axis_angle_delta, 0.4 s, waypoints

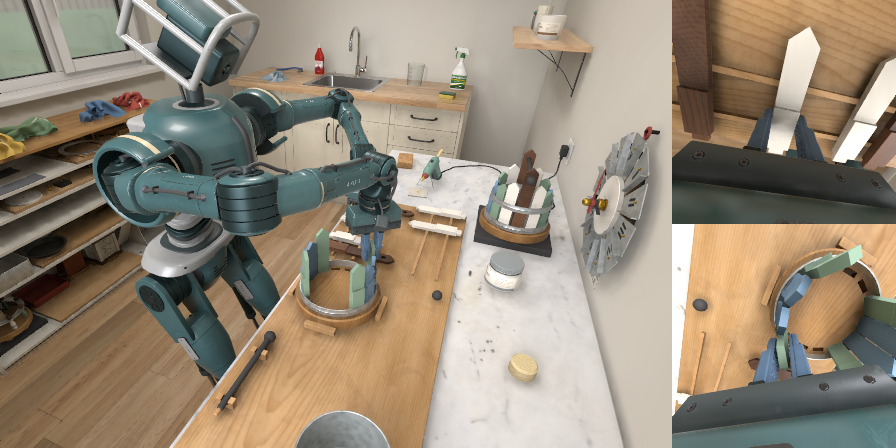R 464 -19 990, 0 -1 -100, -78 -62 0, 15. L 347 267 897, 0 0 -100, 0 -100 0, 30. Base. Camera 637 -705 1501, -30 80 -53, 93 36 2

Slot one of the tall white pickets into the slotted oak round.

right position: -0.1 0.5 9.0; rotation: 0.62 -0.11 0.78 8.9; gripper: 2.4
left position: 2.7 -3.8 5.4; rotation: -0.39 -0.39 -0.83 22.3; gripper: 2.1
